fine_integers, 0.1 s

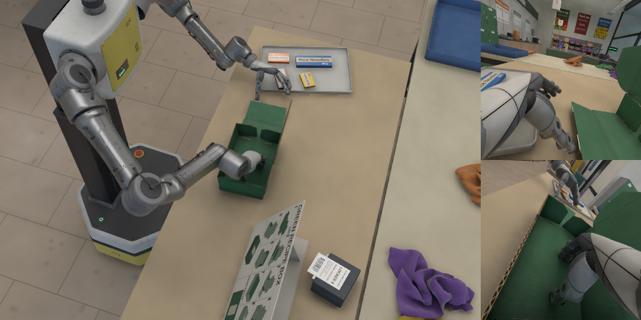R 576 -51 18, 6 1 -100, 18 98 2, 71, tips 11 5 134, 25 92 135, 7 93 135, -11 95 131. L 542 307 47, 43 -63 -64, -89 -41 -19, 104, tips 9 10 133, 25 -112 135, 6 -113 135, -12 -113 131. Base. Camera 906 -1062 1713, -19 52 -83, 94 35 1
57589,-5095,1807,2781,30684,184,7104,1121,535,13356,2497,9236,13518,654,9283,13527,-1114,9465,13135,54246,30679,4667,21307,-14987,11339,10370,878,990,13302,2460,-11218,13481,620,-11291,13508,-1154,-11346,13124,0,0,0

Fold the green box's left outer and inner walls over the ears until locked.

57513,-5323,327,2718,30709,357,6768,1131,984,13340,2497,9350,13548,651,9234,13533,-1119,9497,13135,54526,29364,3122,21518,-15229,11115,10343,848,937,13334,2454,-11227,13539,618,-11305,13508,-1161,-11289,13179,-2,-3,1
